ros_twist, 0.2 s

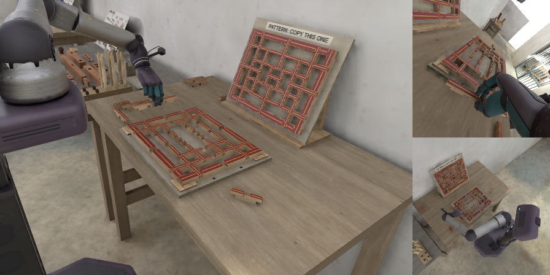R 478 244 887, 0 -10 -99, 0 -99 10, 9, tips 14 33 125, 24 56 126, 6 58 125, -10 41 58, -21 40 53. Base. Camera -10 -769 1377, 51 70 -50, 82 -57 3

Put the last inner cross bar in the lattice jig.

twist: {linear: {x: 0.001, y: -0.267, z: 0.004}, angular: {x: -0.18, y: 0.04, z: 0.02}}
gripper: {position: 0.000}
thumb: {thumb_x: 0.000, thumb_y: 0.000, thumb_z: 0.000}
index: {index_x: 0.000, index_y: 0.000, index_z: 0.000}
middle: {middle_x: 0.000, middle_y: 0.000, middle_z: 0.000}
ring: {ring_x: 0.000, ring_y: 0.004, ring_z: -0.007}
little: {little_x: 0.000, little_y: 0.000, little_z: 0.000}
cmd_vel: {linear: {x: 0.000, y: 0.000}, angular: {z: 0.00}}
